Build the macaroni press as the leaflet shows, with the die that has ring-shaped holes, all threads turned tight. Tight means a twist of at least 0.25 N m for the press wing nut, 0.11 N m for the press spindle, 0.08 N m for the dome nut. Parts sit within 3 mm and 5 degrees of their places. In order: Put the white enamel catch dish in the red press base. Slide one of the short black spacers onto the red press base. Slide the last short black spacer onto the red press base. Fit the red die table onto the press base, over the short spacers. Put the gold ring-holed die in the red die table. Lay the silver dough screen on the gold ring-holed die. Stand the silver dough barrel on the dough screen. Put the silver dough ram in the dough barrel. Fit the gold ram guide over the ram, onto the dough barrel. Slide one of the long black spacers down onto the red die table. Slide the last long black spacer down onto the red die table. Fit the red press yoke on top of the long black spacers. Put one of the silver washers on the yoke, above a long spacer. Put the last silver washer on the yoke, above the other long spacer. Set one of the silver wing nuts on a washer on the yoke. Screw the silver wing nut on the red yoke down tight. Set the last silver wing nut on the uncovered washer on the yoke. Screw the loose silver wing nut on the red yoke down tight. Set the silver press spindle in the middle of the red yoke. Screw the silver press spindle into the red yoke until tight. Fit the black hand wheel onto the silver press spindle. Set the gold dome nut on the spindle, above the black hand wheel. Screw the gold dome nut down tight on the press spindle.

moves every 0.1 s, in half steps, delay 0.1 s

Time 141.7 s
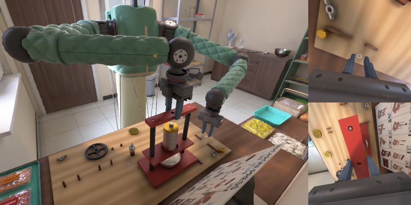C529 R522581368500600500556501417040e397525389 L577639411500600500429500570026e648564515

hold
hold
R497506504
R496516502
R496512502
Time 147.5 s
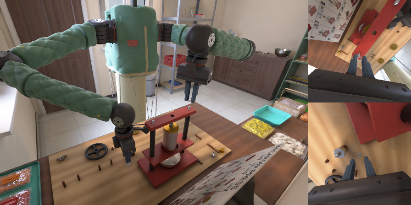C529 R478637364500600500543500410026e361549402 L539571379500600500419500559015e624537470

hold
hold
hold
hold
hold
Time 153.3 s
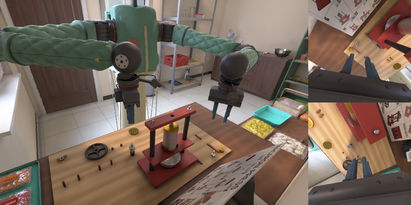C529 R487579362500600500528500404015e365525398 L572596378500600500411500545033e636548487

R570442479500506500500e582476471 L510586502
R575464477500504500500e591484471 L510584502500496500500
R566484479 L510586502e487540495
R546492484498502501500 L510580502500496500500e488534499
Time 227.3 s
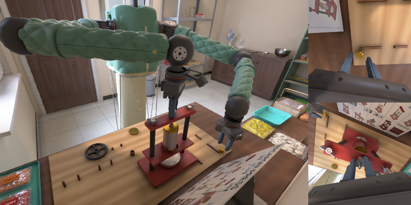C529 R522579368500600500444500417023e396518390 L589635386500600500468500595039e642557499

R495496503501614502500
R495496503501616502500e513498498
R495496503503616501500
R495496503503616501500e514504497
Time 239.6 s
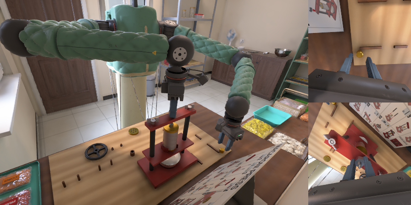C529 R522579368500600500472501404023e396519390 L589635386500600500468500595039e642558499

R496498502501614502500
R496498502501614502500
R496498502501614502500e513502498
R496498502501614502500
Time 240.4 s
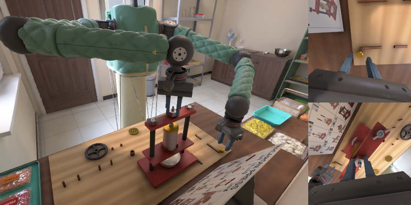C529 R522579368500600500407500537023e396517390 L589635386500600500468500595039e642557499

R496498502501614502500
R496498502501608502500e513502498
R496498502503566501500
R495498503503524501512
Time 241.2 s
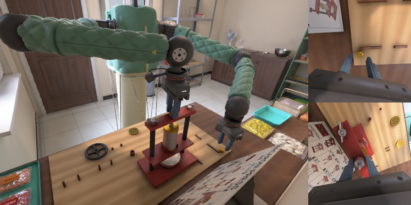C529 R521580368500600501465499594035e396516390 L589635385500600500468500595039e642557499

hold
hold
R497498504500454500500e514508497
R496498502500406500500
R496496502502386499500e514512497
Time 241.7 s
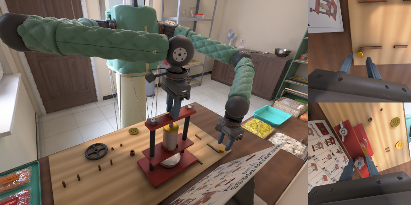C529 R521579368499600500445499584035e397516390 L589635386500600500468500595039e642557499

R498498501502386499500
R498496501499388498500
R497498504499386498500e510516497
R496496502500386500500
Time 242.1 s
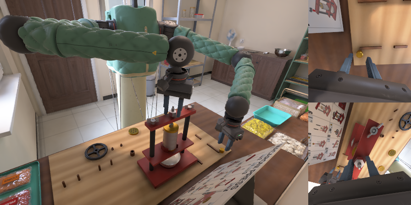C529 R521580368500600500401500515035e396517390 L589635385500600500468500595039e642558499

R498496501500386500500e514508497
R498498501500386500500
R498498501500384500500e514514497
R496498502500384500500
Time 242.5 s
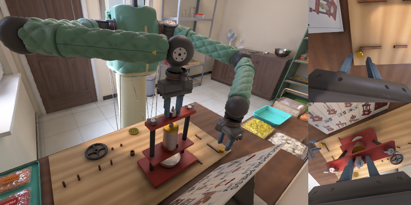C529 R521579368500600500423500437035e396518390 L589635386500600500468500595039e642557499

R496496502500386500500e514512497
R497496504500386500500
R499496503502386499500e513506498
R499498503502388499500
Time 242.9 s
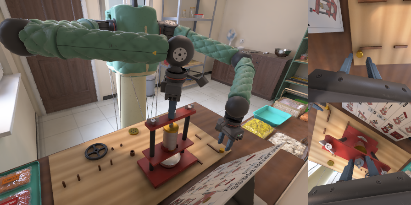C529 R521579368499600500495500400035e396519390 L589635386500600500468500595039e642558499

R498496501499386498500
R498498501499384498500e514510497
R496498502500386500500
R496496502500386500500
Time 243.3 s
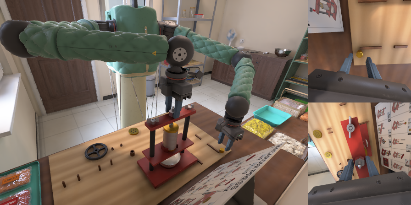C529 R521580368500600500571501430035e396520389 L589635386500600500468500595039e642558499

R497498504500394500500e514512497
R498496501500430500500
R498496501500474500500
hold
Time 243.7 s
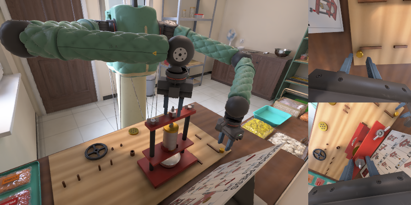C529 R521579368499600500599501484035e397520389 L589635386500600500468500595039e642557499

hold
R496498502499502498465
hold
R499496503500500500500
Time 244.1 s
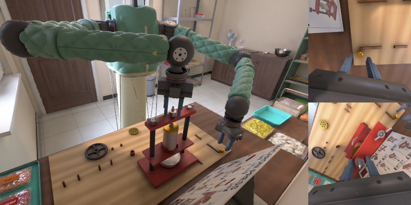C529 R521580368500600500599500484035e396520390 L589635386500600500468500595039e642557499

R499496503
hold
hold
R495496503500508500500
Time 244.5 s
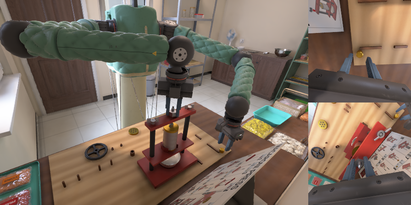C529 R522580368500600500599500484023e396520389 L589635386500600500468500595039e642557499

R495496503500546500500
R495496503500588500500e513502498
R496496502500610500500
R496496502501618502500e513502498
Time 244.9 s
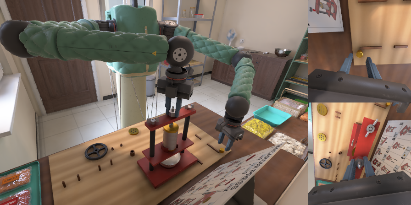C529 R522580368500600500577500436023e396520390 L589635386500600500468500595039e642558499

R496496502500616500500
R496496502500616500500e513500498
R496496502501616502500
R496496502501614502500
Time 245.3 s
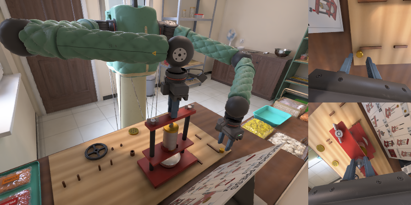C529 R522580368500600500504500400023e396519390 L589635386500600500468500595039e642558499

R496496502500614500500e514506497
R496496502501614502500
R496496502501614502500e513500498
R496496502500616500500
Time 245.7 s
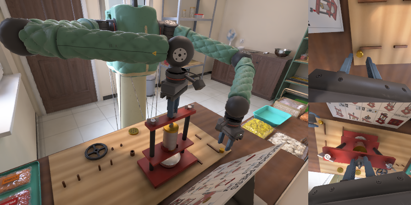C529 R522580368500600500428500431023e396518390 L589635386500600500468500595039e642557499

R496496500501614502500e513502498
R496496500501612502500
R496496500501614502500e513502498
R496496500501616502500
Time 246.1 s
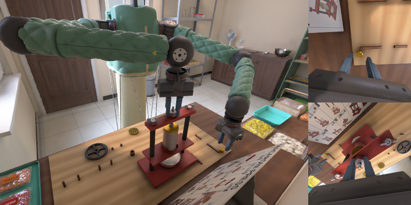C529 R522580368500600500400500507023e396517390 L589635386500600500468500595039e642557499

R496496500501614502500e513500498
R496496500501614502500
R496496500501614502500e513500498
R494496501501606502500
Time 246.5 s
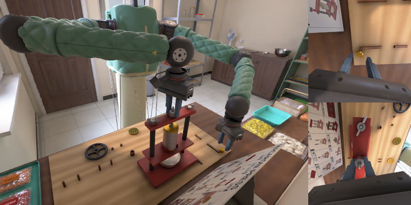C529 R522580368500600500438500579023e396516390 L589635386500600500468500595039e642557499

R494496501501568502500
R494496501501528502512
hold
hold
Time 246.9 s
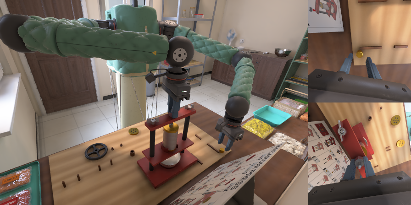C529 R522580368500600500465500594034e396516390 L589635386500600500468500595039e642557499

hold
hold
hold
hold
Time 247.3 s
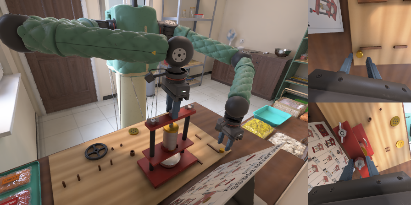C529 R521580368500600501465499594035e396516390 L589635385500600500468500595039e642557499

hold
R499496503500454500500e513504498
R499496503499408498500
R496496502501388497500
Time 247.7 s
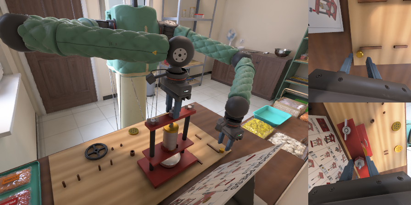C529 R522580368500600500437500578035e397516390 L589635386500600500468500595039e642558499

R496498502502384499500e510518497
R498498501500384500500
R499498503500386500500e514510497
R496498502500386500500
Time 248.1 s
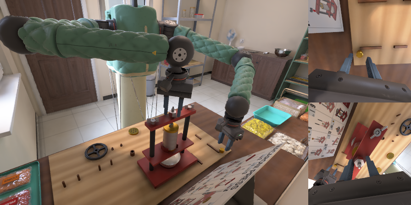C529 R521580368500600501400500504035e397517390 L589635386500600500468500595039e642557499

R496496502500386500500e514512497
R496498502500386500500
R498498501500386500500e514512497
R498498501500384500500
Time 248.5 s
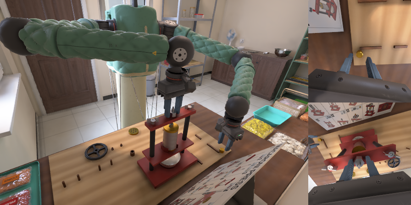C529 R521580368499600501430500429035e397519390 L589635386500600500468500595039e642557499

R499496503501386497500e514510497
R497498504502386499500
R496496502500386500500e513506498
R498496501499386498500
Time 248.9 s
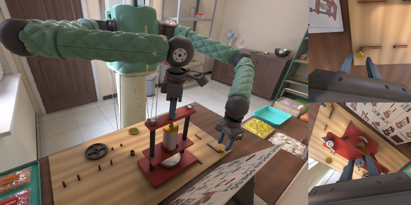C529 R521580368499600501505501400035e397519389 L589635386500600500468500595039e642557499

R498494501499386498500
R496496502500384500500e514510497
R496498502500386500500
R498498501500384500500e514510497
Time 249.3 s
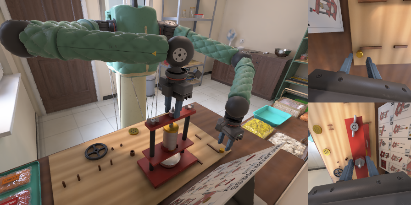C529 R521580368499600500578501437035e396520389 L589635385500600500468500595039e642557499

R499498503500392500500
R499496503500432500500
R496498502500472500500
R496498502
